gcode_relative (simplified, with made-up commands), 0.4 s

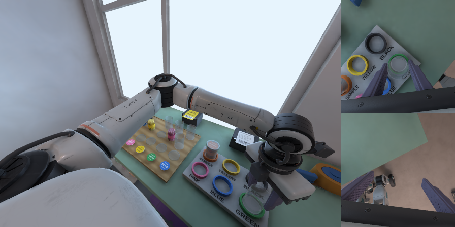R 330 -400 273, 0 0 -100, -42 -91 0, 128. L 454 3 105, 16 -12 -98, -57 -82 1, 53. Base. Camera 131 66 503, 58 63 -52, 73 -68 0

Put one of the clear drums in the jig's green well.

T2 G91 G1 X-0.1 Y0.0 Z-7.2 A0.4 B-0.3 C0.1 S68.2
